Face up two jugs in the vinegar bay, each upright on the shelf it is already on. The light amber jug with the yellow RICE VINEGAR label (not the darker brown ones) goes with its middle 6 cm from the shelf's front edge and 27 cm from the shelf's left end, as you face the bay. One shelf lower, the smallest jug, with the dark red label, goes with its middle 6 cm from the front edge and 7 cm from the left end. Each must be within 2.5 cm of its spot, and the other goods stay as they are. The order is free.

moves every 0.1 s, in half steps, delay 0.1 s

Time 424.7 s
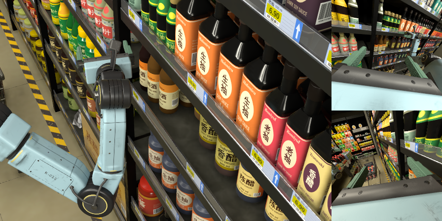C542 R459691518476506597597498524110e459759452 L348687561600507493493500400110e270753572

hold
R501502502
R498506509500498500500
R497514519502496501500e491510490
R496524532505492503500e484514479
R494536541507490504500e476522473
R494550549510492506500e469526469
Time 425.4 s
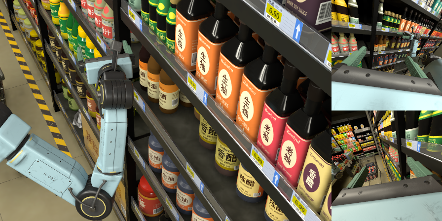C542 R459696525471503596596499529110e456762448 L348687561600507493493500400110e270753572

R497564552512496507500e461528461
R499578552513500511500e454528450
R504592548512506513500e450524443
R511608541510514514500e444518436
R515622527506522515500e438510429
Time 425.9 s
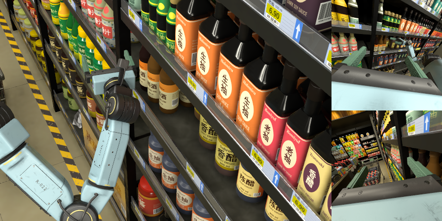C542 R459715538473490596596505528110e443769434 L348687561600507493493500400110e270753572

R518634512502530516500e435502426
R517646495495536514500e435494424
R517654477488540509500e435486426
R517650461483542507500e439476431
R511642447479540506500e444470436
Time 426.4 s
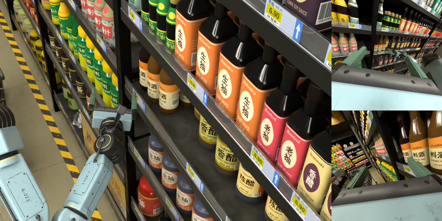C542 R464754537505492600598517496110e425768415 L348687561600507493493500400110e270753572

R504632437474538503500e450466445
R500614436473532501500e459466453
R497592441475526500500e469470463
R496568452480518501500
R496540468488512501500
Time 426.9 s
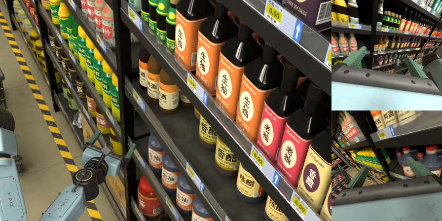C542 R464786520536515592591514462110e414760404 L348687561600507493493500400110e270753572

R498518486494506500500
R499506496
hold
hold
R501502502500500500466
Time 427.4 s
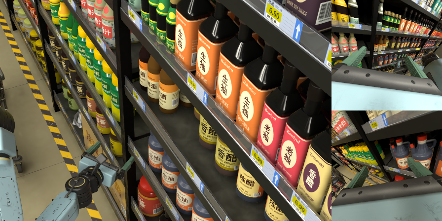C542 R464789518538518591590513459110e413759403 L348687561600507493493500400110e270753572

R504514514499504502500e523502508
R505530528495510503500e551502520
R508552547491516504500e582510543
R510568561487522505500e590526567
R513574571483528507500e575544588
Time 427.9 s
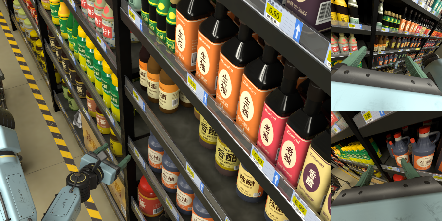C542 R466801530550526583583513446076e428762412 L348687561600507493493500400110e270753572

R513574573481530507500
R510570576481532507500
R507564575481532507500
R505554575482532509500
R505544573482532509500
